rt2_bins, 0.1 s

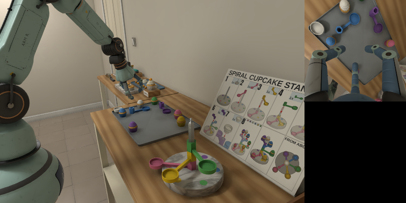R 491 235 1029, 32 11 -94, 40 -92 3, 55, tips 0 -36 146, 31 18 146, -31 18 146. Base. Camera 140 -759 1344, 39 86 -33, 90 -44 -8

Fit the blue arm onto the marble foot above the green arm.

0 129 144 116 128 129 132 155 128 128 128 128 128 128 128 128 128 128 128 128
